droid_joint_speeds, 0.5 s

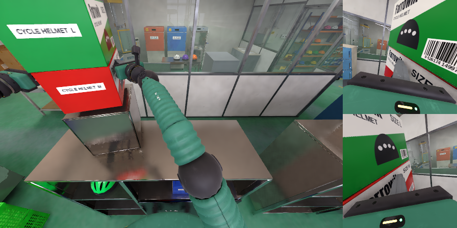R joints -45 36 -26 46 -109 -18 125, 684 257 1772, 75 66 0, 66 -75 1, 0. L joints 85 56 101 57 -7 42 -51, 620 511 1771, 97 -25 0, -25 -97 -1, 0. Torso joints 951. Base. Head 0 41. Camera 121 7 1946, 75 0 -66, 0 -100 0

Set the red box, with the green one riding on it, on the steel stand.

[0.06, -0.23, 0.39, 0.50, 0.42, 0.35, -0.72, 1.00, -0.02, 0.09, 0.00, 0.04, 0.01, 0.07, -0.08, 1.00, 0.000, 0.000, 0.000, 0.000, 0.00, 0.00]
